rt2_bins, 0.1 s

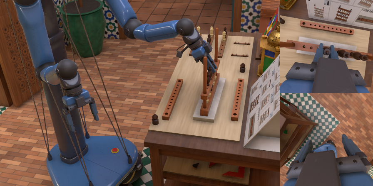R 416 -358 968, 27 -11 -96, -39 -92 0, 94. L 710 166 1006, 51 14 -85, 27 -96 0, 21. Base. Camera 1334 -1190 1890, -50 66 -55, 83 56 -8

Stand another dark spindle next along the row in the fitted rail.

0 128 128 128 128 128 128 0 128 128 128 128 128 128 156 128 128 128
